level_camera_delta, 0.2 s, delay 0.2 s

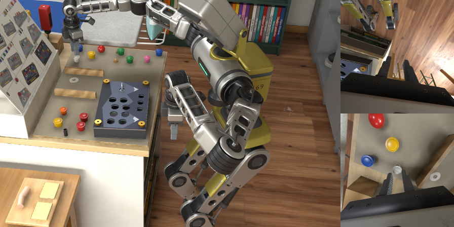R -378 1144 1751, 0 100 0, 52 0 -85, 25. L 51 1055 1144, 0 100 0, 2 0 -100, 34. Base. Camera 2071, 2 65 76, 100 -4 0

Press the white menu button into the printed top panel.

R503519501501502500500 L500500500500500500500 B500500500
